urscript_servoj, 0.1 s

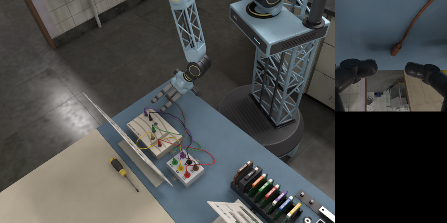R joints -4 49 20 133 69 -49 -84, 578 60 39, 40 -40 -82, 83 54 14, 40, tips 0 -32 159, 30 122 159, 0 31 160, -30 125 157. Torso joints 577. Base. Camera 817 1086 1157, -12 -63 -77, -93 34 -13
servoj([-0.0689, 0.8612, 0.3554, 2.3164, 1.2103, -0.8521, -1.4722])
rq_move(188)
set_thumb([0.000, -0.032, 0.159])
set_index([0.030, 0.122, 0.159])
set_middle([0.000, 0.031, 0.160])
set_ring([-0.030, 0.125, 0.157])
set_torso([0.577])
set_base([0.000, 0.000, 0.0000])

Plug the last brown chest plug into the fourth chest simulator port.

rq_move(182)
set_thumb([0.000, -0.034, 0.158])
set_index([0.030, 0.126, 0.156])
set_middle([0.000, 0.032, 0.160])
set_ring([-0.030, 0.124, 0.157])
set_base([0.000, 0.000, 0.0001])
